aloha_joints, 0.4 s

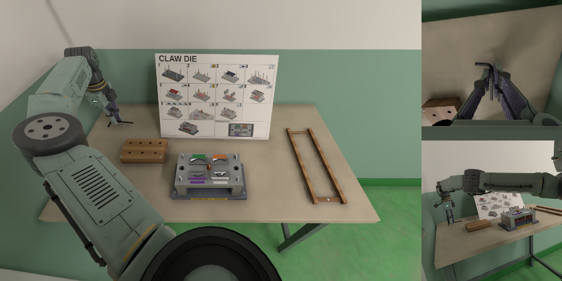R joints -57 99 101 46 76 89 -71, 790 391 36, -1 -1 -100, 99 -11 -1, 7. Torso joints 619. Base. Head 0 49. Camera 234 0 545, 66 0 -76, 0 -100 0
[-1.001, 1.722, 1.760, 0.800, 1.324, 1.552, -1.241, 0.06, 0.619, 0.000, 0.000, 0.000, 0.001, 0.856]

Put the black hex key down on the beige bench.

[-0.958, 1.687, 1.775, 0.734, 1.343, 1.523, -1.219, 0.05, 0.619, 0.000, 0.000, 0.000, 0.001, 0.856]
